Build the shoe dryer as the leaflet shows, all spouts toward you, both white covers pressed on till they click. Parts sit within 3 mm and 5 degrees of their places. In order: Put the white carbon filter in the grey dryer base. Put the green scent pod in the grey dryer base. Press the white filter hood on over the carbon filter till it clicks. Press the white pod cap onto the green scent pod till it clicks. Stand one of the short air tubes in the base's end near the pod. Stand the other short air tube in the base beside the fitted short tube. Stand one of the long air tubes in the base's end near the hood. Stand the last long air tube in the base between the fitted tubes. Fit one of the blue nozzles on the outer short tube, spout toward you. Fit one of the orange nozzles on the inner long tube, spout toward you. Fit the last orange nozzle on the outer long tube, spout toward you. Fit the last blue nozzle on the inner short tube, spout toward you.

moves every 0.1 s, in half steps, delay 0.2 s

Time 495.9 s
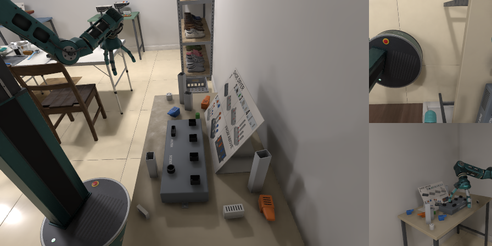C539 R407606507504600507587500451148t500416653i573542653m427542653e380564444

hold
R515500491500504500500t500506500i495497500m505497500
R537500480502508498500t500512500i490494500m510494500
R560500466504512496500t500511500i490494500m510494500
R579500453506516496500t500509500i491495500m509495500
R586500442508520493500t500506500i491495500m509495500
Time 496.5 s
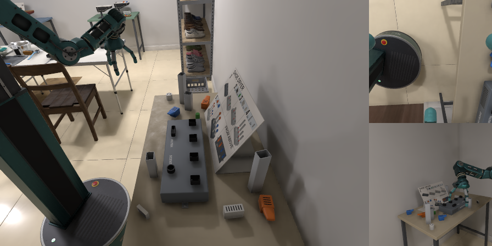C539 R415606503506600508584499446130t500426653i564537653m436537653e383565442

R584500436509520489500t500505500i491495500m509495500
R580500433511520487500t500505500i491495500m509495500
R576500431511520485500t500507500i491495500m509495500
R573500425511520483500t500508500i491495500m509495500
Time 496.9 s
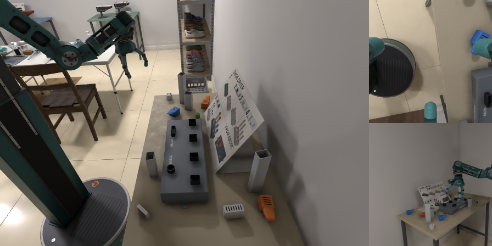C539 R434606490514598514575499434109t500434653i553531653m447531653e387567433

R571500421511520481500t500508500i490494500m510494500
R567502417509520481500t500508500i490494500m510494500
R563500416507520482500t500508500i490494500m510494500
R557500414505518484500t500508500i490494500m511494500
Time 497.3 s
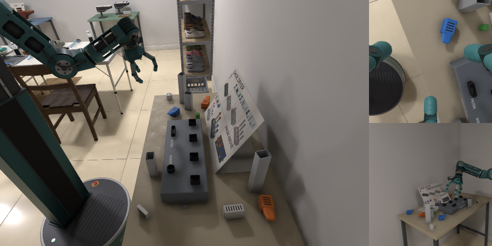C539 R450606472529594519564496423085t500444653i542524653m458524653e387570422

R552500412503518484500t500509500i489494500m511494500
R550502409503520486500t500512500i489494500m511494500
R546500405501520488500t500512500i489494500m511494500
R542500403499520490500t500513499i495497499m505497499
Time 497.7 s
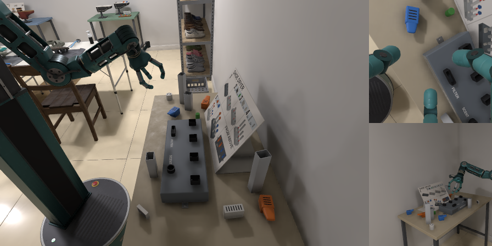C539 R463606453542589517551492414059t500455653i530517653m471517653e385572414

R538500403497520492500t500513499i495497499m504497499
R532502402496520496500t500502499m503498499
R527500398496520500500t500509497i484491494m516491494
R523500398496520502500t500502500i499500500m501500500
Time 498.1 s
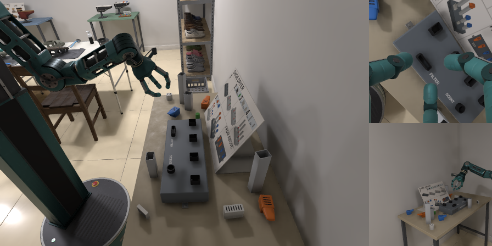C539 R471606431549587510537489408039t500469652i523513652m477513652e386572407

R517500399494520504500
R513500397495520508500t500501502m493504503
R509498395497520510500t500505499i495497498m505497498
R505500395497520512500t500517493i479488488m522488488
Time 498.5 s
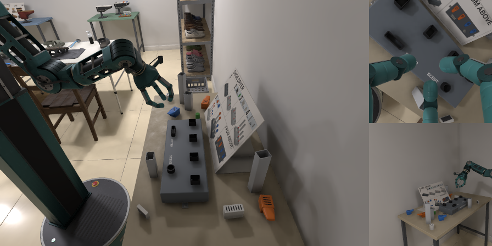C539 R475606408546589500523487404034t500472652i521512652m479512652e390570400

R501500396497520512500t500503499i498499499m502499499
R495498396499520512500t500496503i509505504m491505504
R489498396499520514500i514508507
R485500397499518514500t500496502
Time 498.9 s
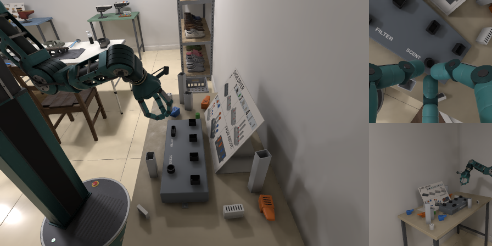C539 R476606384538592492510488401019t500479651i514508649m486508649e394566391

R481500397501518512500
R475500397501518510500
R471498400501518510500
R466498402501518510500
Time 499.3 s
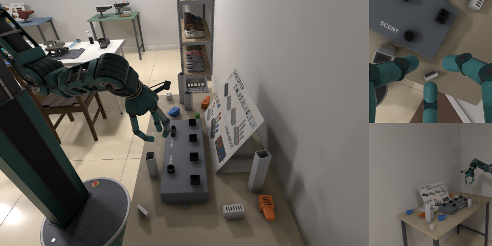C539 R471606361527595488497489401034t500475653i522513652m478513653e397561380

R462500404501518508500
R464508416500516504500
R468520432498512504500
R477530455498508502500
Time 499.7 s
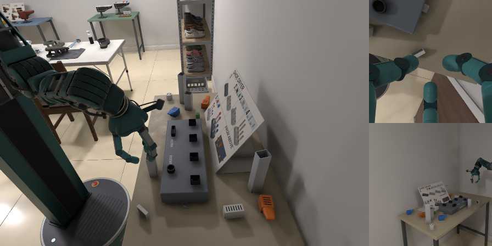C539 R463607340520597486485489402034t500475653i522513653m478513653e396557370

R489534479
R496528494498500500500
hold
hold
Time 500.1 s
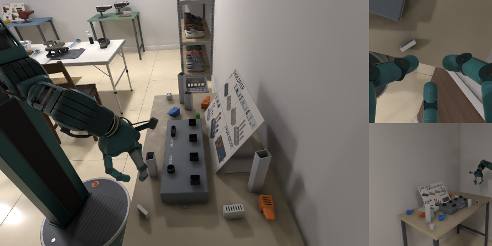C539 R460613334519597485481488402034t500475653i522513653m478513653e395556368

hold
hold
R500504500
R500512500e500512500
R500522500e500526500
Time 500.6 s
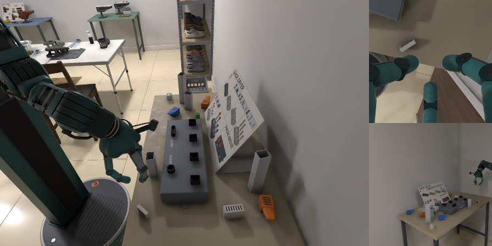C539 R460614334519597484481488402034t500475653i522513653m478513653e395557368

R500534500e500536500
R500544500e500538500
R500550500e500538500
R500544500e500538500
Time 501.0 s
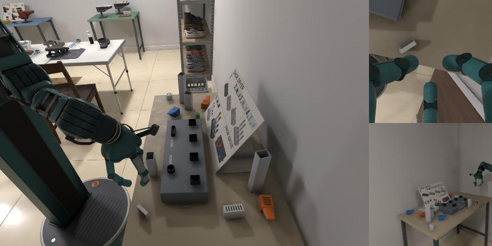C539 R460620334519597484481488402034t500475653i522513653m478513653e395563368

R502538500e500538500
R500538500e500540500
R500540500e500540500
R500538500e500540500
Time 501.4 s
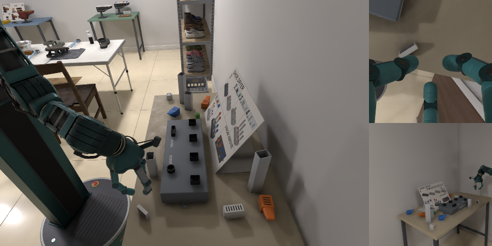C539 R460630334519597484481488402034t500475653i522513653m478513653e395572368

R500538500e500540500
R500540500e500540500
R500540500e500540500
R500540500e500540500
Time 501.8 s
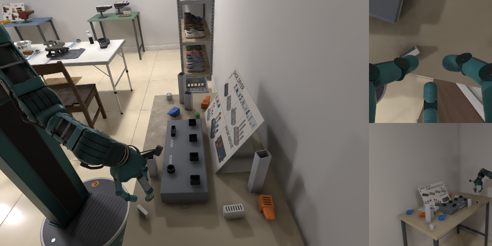C539 R460639334519597484481488402034t500475653i522513653m478513653e395581368

R500538500e500540500
R500538500e500540500
R500538500e500540500
R500538500e500540500
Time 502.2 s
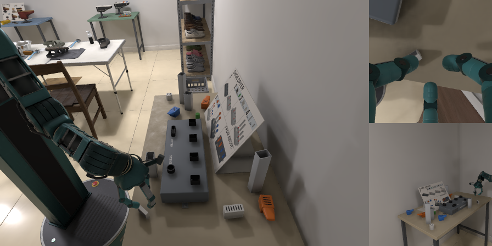C539 R460648334519597484481488402034t500475653i522513653m478513653e395590368

R500538500e500540500
R500532500e500540500
R500520500e500534500
R500508502
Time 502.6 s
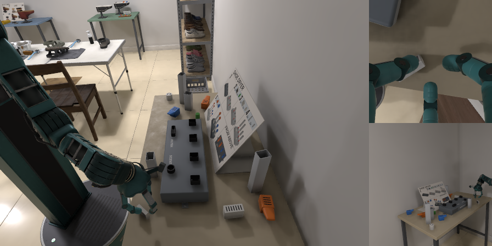C539 R460656334519597484481488402034t500475653i522513653m478513653e395599368

hold
hold
hold
hold
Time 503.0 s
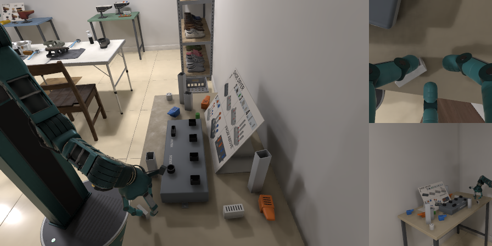C539 R460657334519597484481488402034t500475653i522513653m478513653e395601368

R490486501504500498500
R480474503510500495500
R482488503510500497500
R490510503506500498500
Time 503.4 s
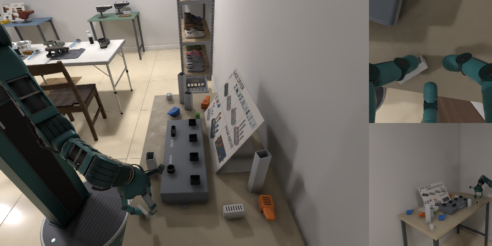C539 R458655334520597488481492402034t500475653i522513653m478513653e393602367

R496514500
R500508500
hold
hold
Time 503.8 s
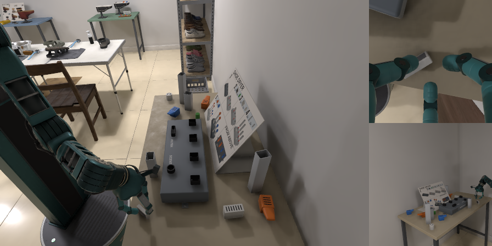C539 R457656335521597490481494402034t500475653i522513653m478513653e392603367

R500512500
R500524500
R500530502
R500530502t500503500i497499500m503498500
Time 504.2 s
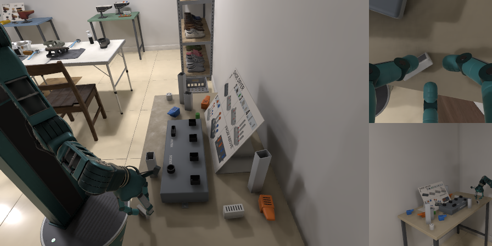C539 R457659335521597490481494402034t500475653i522513653m478513653e392603367

R500526500t500505500i496497500m505497500
R500522500t500505500
R500516500t500505500i495497500m505497500
R500510500t500505500i495497500m505497500
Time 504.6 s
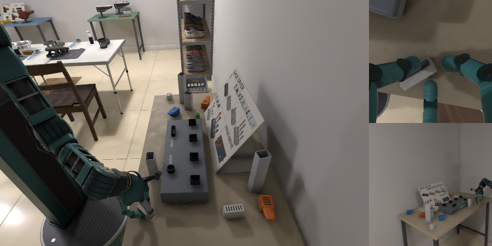C539 R457665335521597490481494402026t500479653i519511653m482511653e392602367

Rt500505500i495497500m505497500
Rt500505500i495497500m505497500
Rt500505500i495497500m505497500
Rt500502499i497498498m503498498
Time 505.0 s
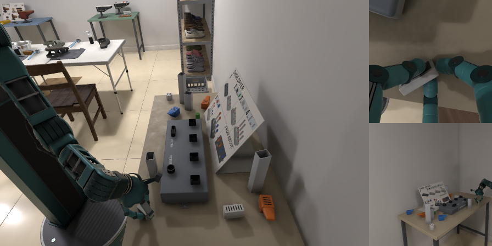C539 R457666335521597490481494402014t500485653i514508653m487508653e392602367

Rt500505497i493496496m508496495
Rt500509495i489494493m512493492
R500498500t500510495i488493493m513492492
R500476500500504500500
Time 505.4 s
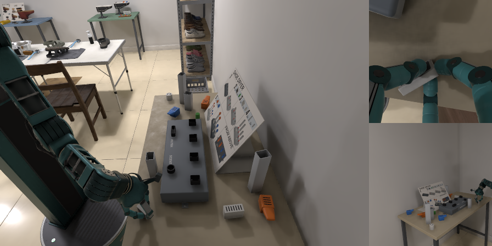C539 R457666335521597490481494402011t500486652i512507652m488507652e392602367

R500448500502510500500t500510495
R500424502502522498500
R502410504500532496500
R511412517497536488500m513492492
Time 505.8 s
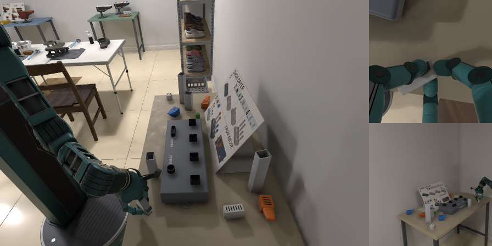C539 R457656335521597489472495404010t500486652i511506652m488507652e391604368

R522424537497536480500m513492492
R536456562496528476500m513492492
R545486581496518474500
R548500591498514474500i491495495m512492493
